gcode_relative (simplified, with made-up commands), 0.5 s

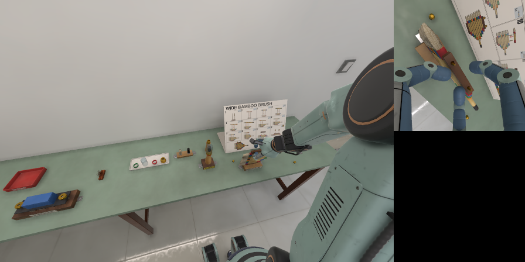R 394 -217 140, 48 -3 -88, 46 -84 28, 29, tips 0 -21 133, 22 12 148, -18 11 133. Base. Camera 54 192 698, 70 -16 -70, -22 -98 0

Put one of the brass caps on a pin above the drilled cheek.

G91 G1 X-2.4 Y20.6 Z57.6 A-3.1 B6.1 C5.5 S30.5
M100 (thumb) 0.0 -1.9 0.1
M100 (index) -0.9 -0.6 -14.6
M100 (middle) -2.0 0.8 -0.1
